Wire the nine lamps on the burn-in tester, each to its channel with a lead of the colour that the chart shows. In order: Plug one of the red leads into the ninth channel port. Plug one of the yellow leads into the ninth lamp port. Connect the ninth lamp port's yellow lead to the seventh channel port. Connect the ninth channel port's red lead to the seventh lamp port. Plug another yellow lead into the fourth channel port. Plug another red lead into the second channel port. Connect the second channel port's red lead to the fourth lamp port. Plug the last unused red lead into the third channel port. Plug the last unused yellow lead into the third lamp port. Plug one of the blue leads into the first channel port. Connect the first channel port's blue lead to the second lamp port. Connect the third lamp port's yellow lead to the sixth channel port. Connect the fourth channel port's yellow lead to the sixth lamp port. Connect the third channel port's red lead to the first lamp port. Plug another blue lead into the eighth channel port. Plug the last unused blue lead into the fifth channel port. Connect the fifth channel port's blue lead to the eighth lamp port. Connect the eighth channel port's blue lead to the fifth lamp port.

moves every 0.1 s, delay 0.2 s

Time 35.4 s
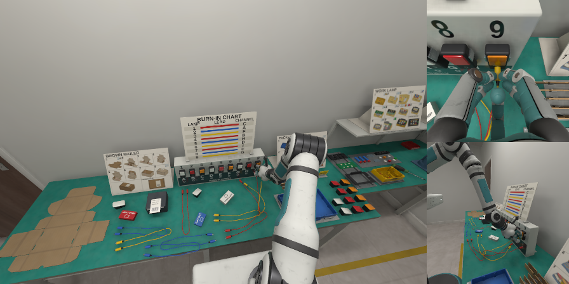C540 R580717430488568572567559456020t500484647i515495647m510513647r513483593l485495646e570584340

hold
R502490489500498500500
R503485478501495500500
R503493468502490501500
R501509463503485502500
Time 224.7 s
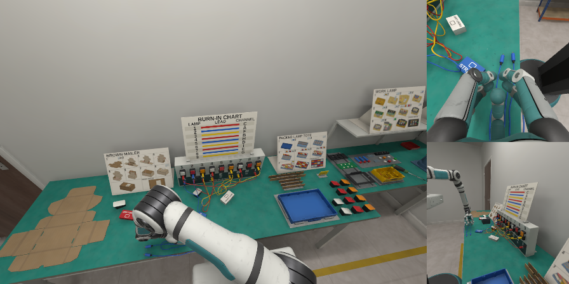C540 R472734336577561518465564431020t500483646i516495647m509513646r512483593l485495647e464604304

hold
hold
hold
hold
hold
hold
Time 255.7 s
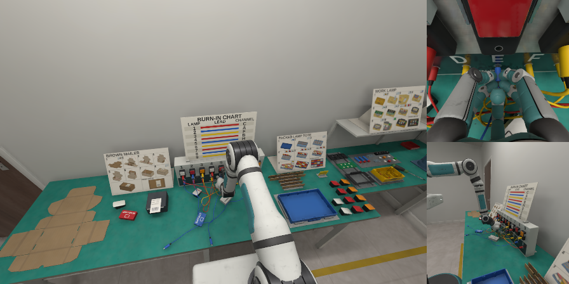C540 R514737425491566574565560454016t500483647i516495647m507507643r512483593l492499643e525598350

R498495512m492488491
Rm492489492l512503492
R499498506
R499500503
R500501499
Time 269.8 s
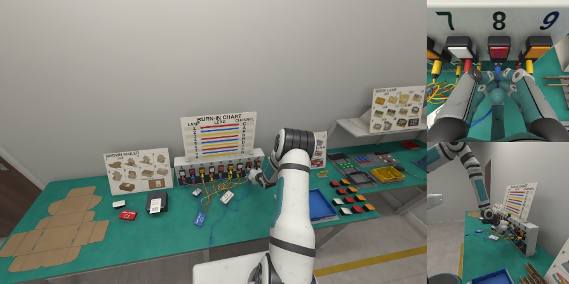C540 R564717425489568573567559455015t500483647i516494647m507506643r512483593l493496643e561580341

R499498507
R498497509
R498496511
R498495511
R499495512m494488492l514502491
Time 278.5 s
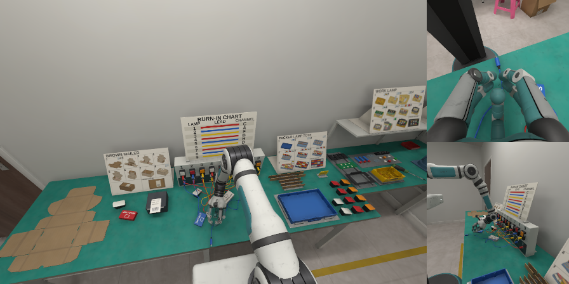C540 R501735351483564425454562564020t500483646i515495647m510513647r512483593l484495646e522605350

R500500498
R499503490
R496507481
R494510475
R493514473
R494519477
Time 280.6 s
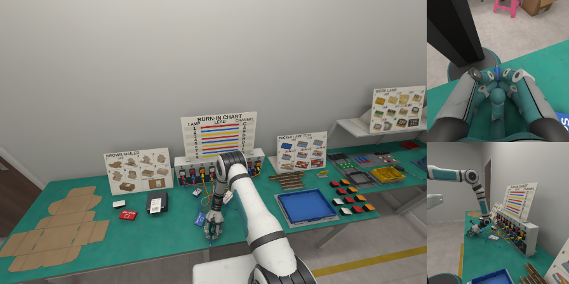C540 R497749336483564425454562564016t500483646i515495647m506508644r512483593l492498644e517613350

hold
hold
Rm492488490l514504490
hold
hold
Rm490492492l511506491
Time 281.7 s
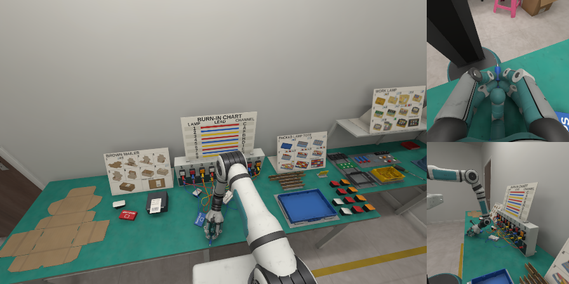C540 R497749336483564425454562564015t500483647i516495647m506506643r512483593l493496643e517613350

R501488501
R502477504500501500500
R504472508500506500500
R505472509500513500500
R506472512500521500500
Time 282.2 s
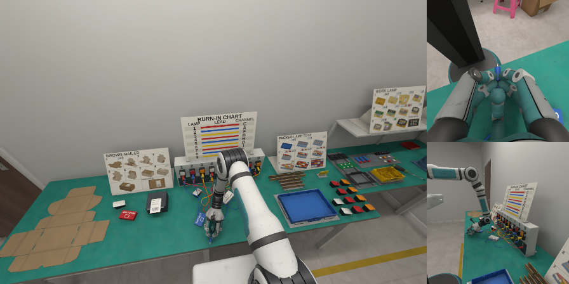C540 R498740339479565427458562567015t500483647i516495647m506506643r512483593l493496643e519606350

R506474513500527500500
R507475514500531501500
R507476515500532500500
R507477515500531500500
R507478516500531500500
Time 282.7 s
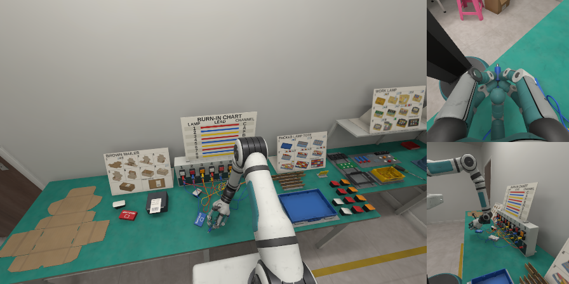C540 R499728346448565445494562578015t500483647i516495647m506506643r512483593l493496643e535591348

R507479517500532500500
R507481518500532500500
R507484521500531500500
R507488523500531500500
R506492523500531500500
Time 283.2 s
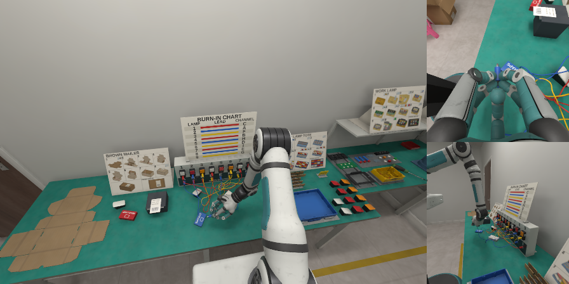C540 R502717358426565483539562568015t500483647i516495647m506506643r512483593l493496643e546578342

R506495524501531500500
R506497525501532500500
R505498525501532500500
R505498525501531500500
R504497525501531500500
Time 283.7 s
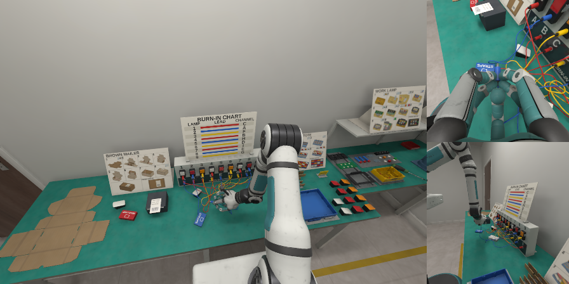C540 R505715373429565527570562535015t500483647i516495647m506506643r512483593l493496643e548574339

R504497525500532500500
R504498525500532499500
R504498526501532499500
R503498526501531499500
R502498525501531499500
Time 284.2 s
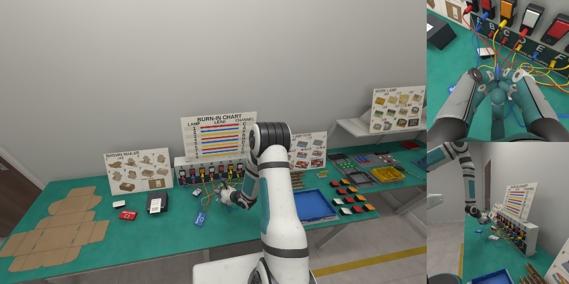C540 R509714388457566561578561490015t500483647i516495647m506506643r512483593l493496643e537572338

R502498526501529499500
R503499529501520500500
R504500532500512500500
R505502530
R503502524
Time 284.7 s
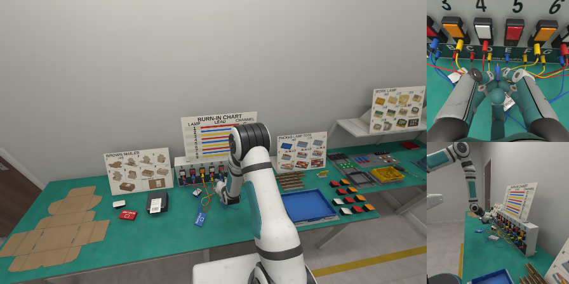C540 R512714406487566574567561457015t500483647i516495647m506506643r512483593l493496643e525573338

R502501513
R501500503501500500500
hold
hold
hold
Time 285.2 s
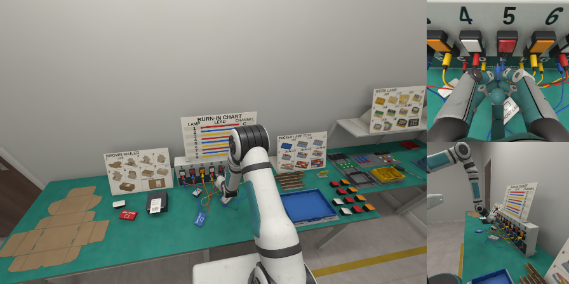C540 R512715411487566574567561458015t500483647i516495647m506506643r512483593l493496643e526575339

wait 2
R504499503499501500500
R507500507498501500500
R508501509498501500500
R508501510498501500500
R505500510
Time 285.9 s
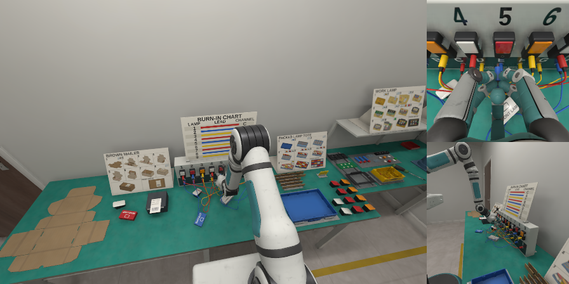C540 R514716413488567573567560455015t500483647i516495647m506506643r512483593l493496643e527576340

R502499509
R500499507
R500499507
R500498507
R500497508
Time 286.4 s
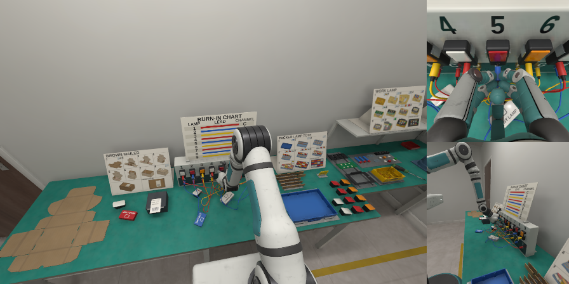C540 R515716418489568572566559454015t500483647i516495647m506507643r512483593l492497643e528577341

R499496509
R499495511
R499495511
R499495512
R499495511m493487491l515502491
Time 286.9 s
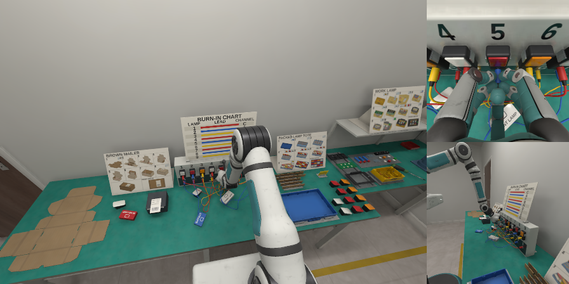C540 R515716421489569571567559454016t500483647i516495647m504510643r512483593l490500643e528577341

hold
R500497505l515501491
R501500503
R501501499
R502501495
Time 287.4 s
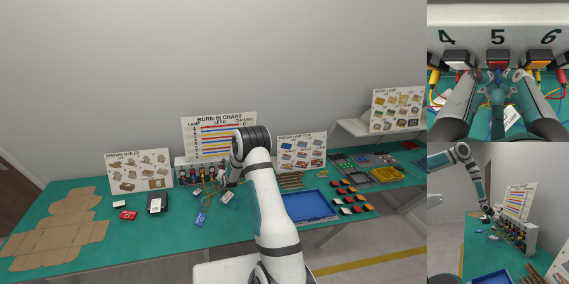C540 R515715422489569572567559454016t500483647i516495647m504509643r512483593l491500643e528577341

hold
R501499498
hold
hold
Rm504506500l493498500
hold
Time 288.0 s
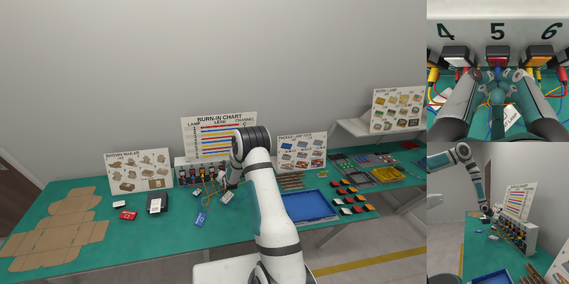C540 R515716420489568572566559454015t500483647i516495647m506506643r512483593l493496643e528577341

Rm504506500l493498500
Rm505507502l491497502
Rm502503503l496499503
Rm499500502l500501502
Rm497498501l502502501
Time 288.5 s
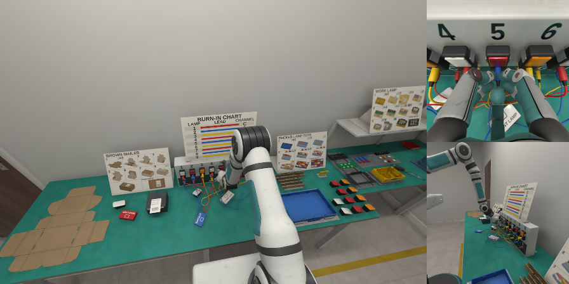C540 R515716420489568572566559454022t500483647i516495647m512515645r512483593l483493645e528577341

Rm498499501l502501501
hold
Rm500500501
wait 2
R502492491
R504485482
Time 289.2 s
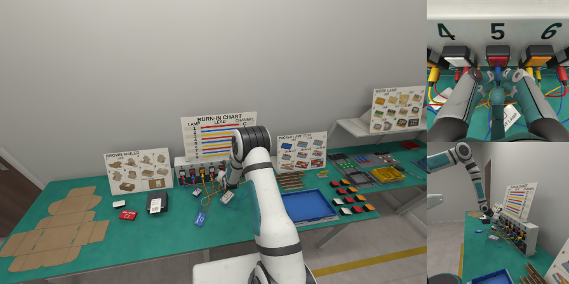C540 R515716420489568572566559454020t500483647i516495647m510514646r512483593l485495646e528577341

R506482472501500500500
R507484464502500500500
R507488459503500500500
R508492457
R508494459502499501500
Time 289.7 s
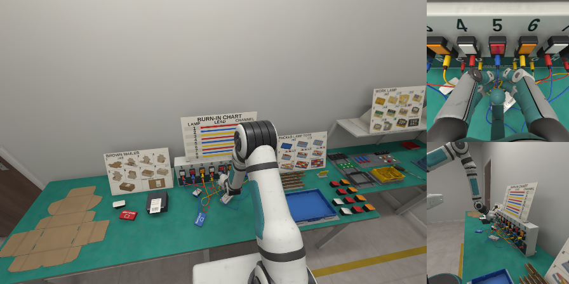C540 R518708402489566574566561456020t500483647i516495647m510513646r512483593l485494646e529568335

R507494464502499501500
R505496472
R504497480
R503498489
hold
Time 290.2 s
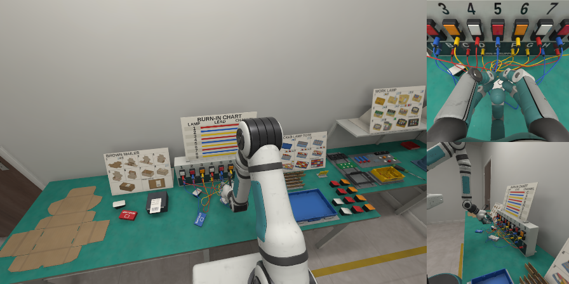C540 R520706388488564575566562458020t500483647i516495647m510513646r512483593l485494646e530564332

hold
hold
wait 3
R506500510501500500500
R511500522502500500500
R516501532503500501500
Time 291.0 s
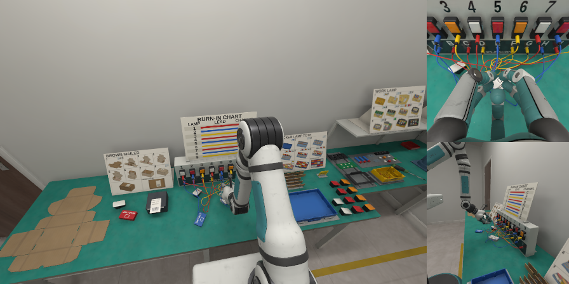C540 R521706387488564575566562458020t500483647i516495647m510513646r512483593l485494646e531564332

R519502537503500501500
R520502537504500501500
R518501534504500501500
R514500528
R510500520501500500500
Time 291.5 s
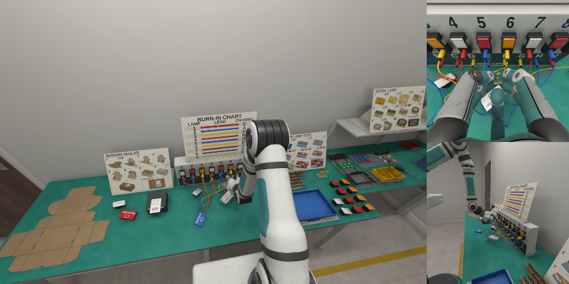C540 R529707405487560579566565462020t500483647i516495647m510513646r512483593l485494646e539570337

R506499509
R502499502
hold
hold
hold
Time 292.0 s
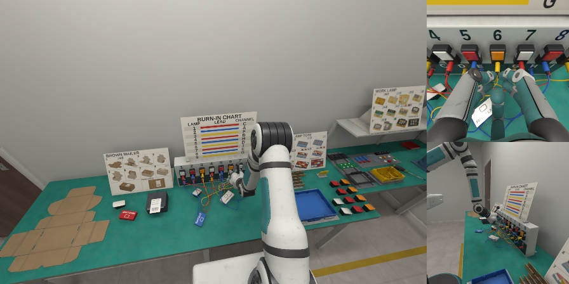C540 R533707413487559580566566463020t500483647i516495647m510513646r512483593l485494646e541572338

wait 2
R500502506
R498505514
R498508517
R498509516
R499512511
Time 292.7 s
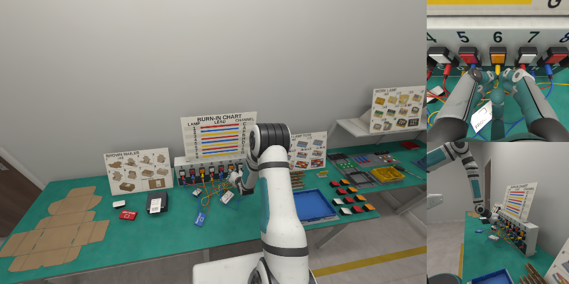C540 R532710419487559580566566463020t500483647i516495647m510513646r512483593l485494646e540575340

R500513506
R500508502
hold
R501499499
hold
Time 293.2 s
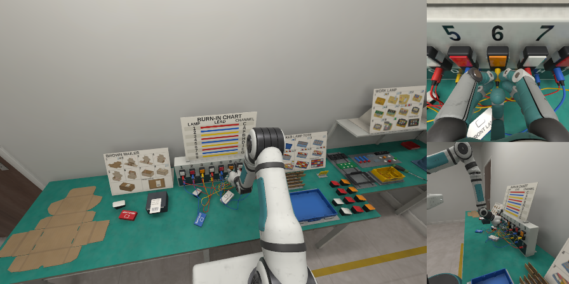C540 R531715422487559580566566463020t500483647i516495647m510513646r512483593l485494646e540580343

hold
R500501499
R500502499
R500503499
R500503499
hold
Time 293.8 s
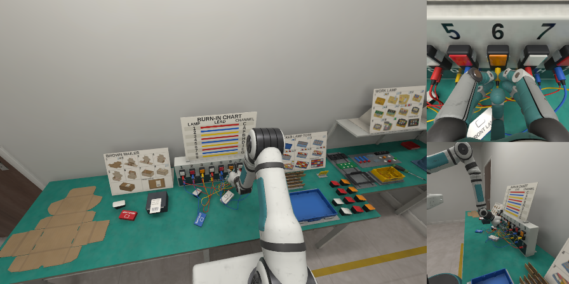C540 R531716422487559580566566463020t500483647i516495647m510513646r512483593l485494646e540581344

R501500499
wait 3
Rm496494499l507503499
hold
Rm496494499l507503499
Rm495494498l507502498
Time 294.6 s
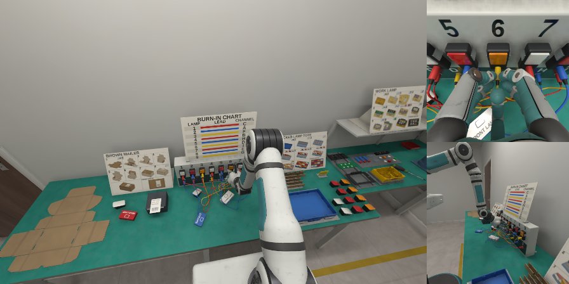C540 R531717422487559580566566463017t500483647i516495647m507510646r512483593l489496646e540582344

Rm495493497l509503497
Rm494493497
Rm493492496l510505495
Rm491491494l513506492
Rm489489490l514507490
Rl514508490
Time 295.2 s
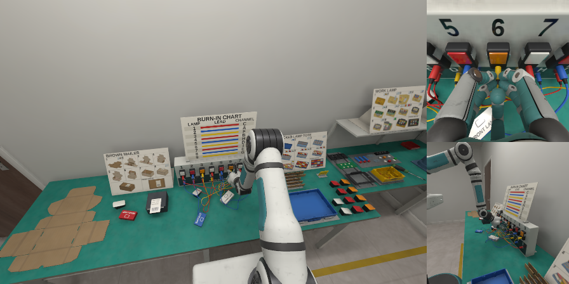C540 R531717421487559580566566463015t500483646i516495647m506507647r512483593l492497647e540582344

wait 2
R500498503
R500498505
R500497506
R500496507
R500496508m497494496l506501496
R499497508m495489493l509500494
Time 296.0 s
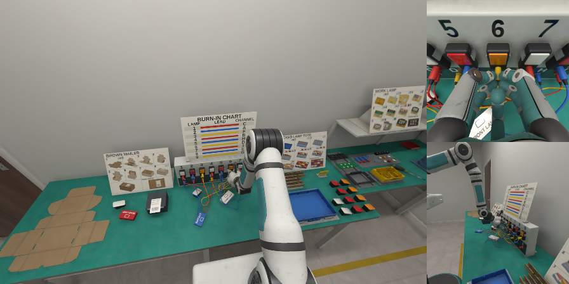C540 R531716422487559580566565462015t500483646i516495647m505508647r512483593l491498647e540581345

R499497509m494486491l513499493
Rm495485490l516499490
R500496508m495485491
R500497508l515500491
R500497503
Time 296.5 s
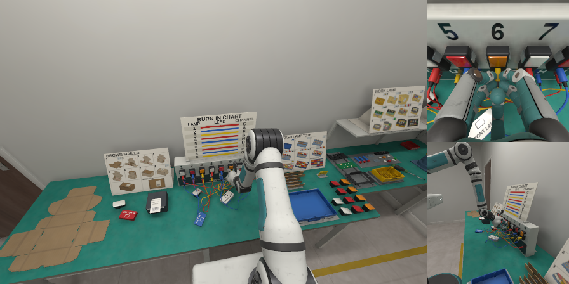C540 R531716423487560579566565462015t500483646i516495647m506507645r512483593l492496646e540581345

R501498499
R501499499
hold
hold
hold
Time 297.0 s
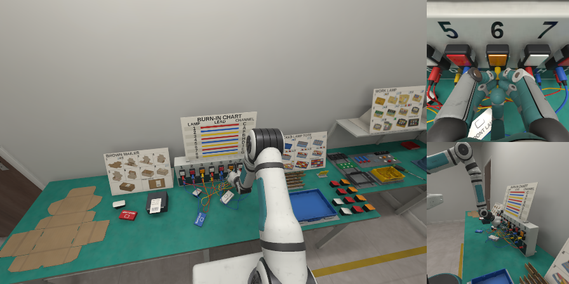C540 R531716422487559580566565462015t500482647i516494647m507504645r512483593l493494645e540581344

hold
Rm504506501l493498501
hold
R500498500m505506501l493497501
Rt500501500m504506500l493498500
Rm501504500l496501500
Rm499502501l499503501
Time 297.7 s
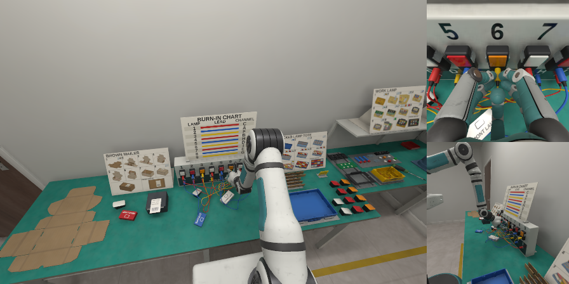C540 R531716422487559580566566463020t500483647i516495647m511511646r512483593l486491646e540581344

Rm498501501
hold
hold
R504492489
R508486478l500501500
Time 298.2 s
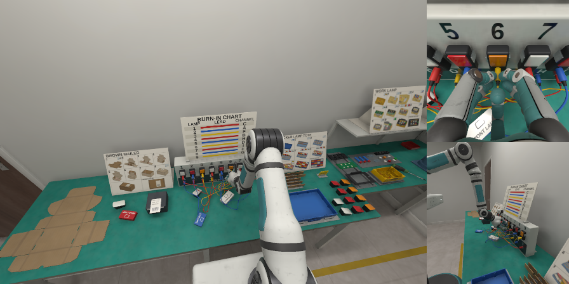C540 R531716422487559580566566463020t500483647i516495647m510513647r512483593l484494647e540581344

R518491470
R529500469
R541500480
R549495494
R552490502
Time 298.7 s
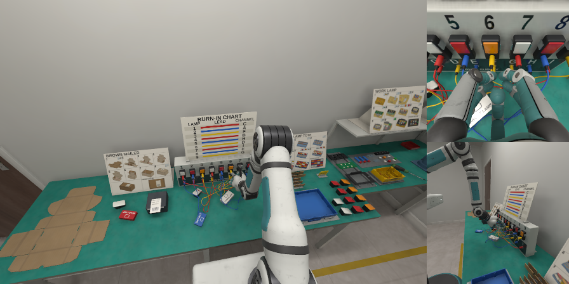C540 R543713410487559580566566463020t500483647i516495647m510513646r512483593l484495647e550576341

R552488505
R551487506
R550489507
R546490511
R540493515
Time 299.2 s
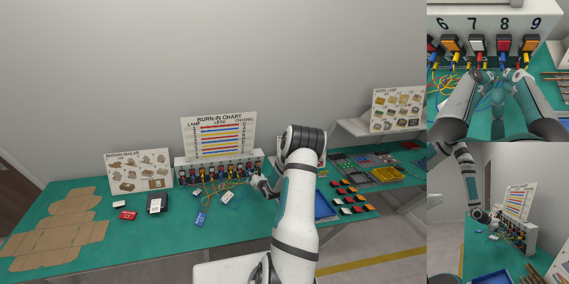C540 R568708412487558580566566463020t500483647i516495647m510513646r512483593l484495647e568574335

R524499517
R508503518
R499502511
hold
R499499499
